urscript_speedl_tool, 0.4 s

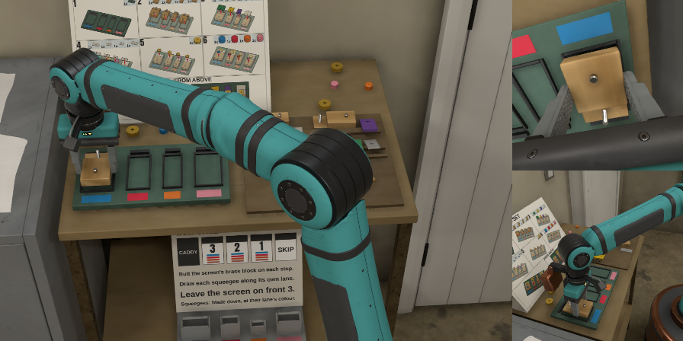R -325 1161 1238, 0 100 0, -100 0 -5, 57. Camera 1211, 0 69 73, 100 1 0

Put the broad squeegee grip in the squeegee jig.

speedl(in_tool([-0.002, -0.001, 0.001, 0.00, 0.00, 0.00]), a=5)
rq_move(146)
